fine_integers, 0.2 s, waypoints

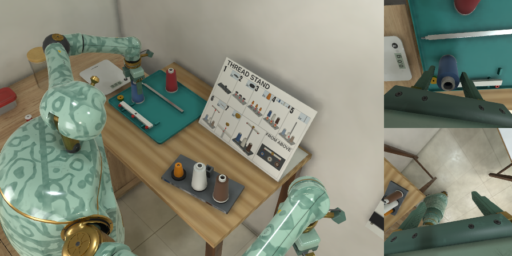R 530 -355 326, 0 0 -100, 0 -100 0, 110. L 330 608 79, 1 0 -100, 19 -98 0, 62. Base. Camera 168 -726 1236, 20 65 -73, 96 -29 0
52995,-35506,32566,31415,0,-13,11000,32987,60848,7915,31241,3009,82,6190,0,0,0

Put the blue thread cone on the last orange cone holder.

52997,-35520,32556,31416,0,-7,11000,32933,60884,7868,31243,3004,89,2190,-2,1,-1
